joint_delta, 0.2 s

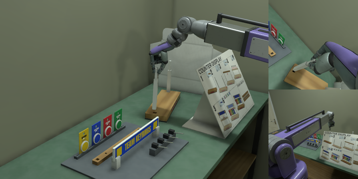R joints 6 95 132 13 -60 -21, 763 -21 226, 0 1 -100, 98 22 0, 0, tips 15 40 121, 16 61 122, 7 33 76, -8 29 69, -17 31 61. Torso joints 694. Base. Camera 79 1247 697, 50 -79 -36, -84 -54 2

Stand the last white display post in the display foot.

R499495499498506501500t500506498i500495499m500499500r500500498l500500502 B500500500
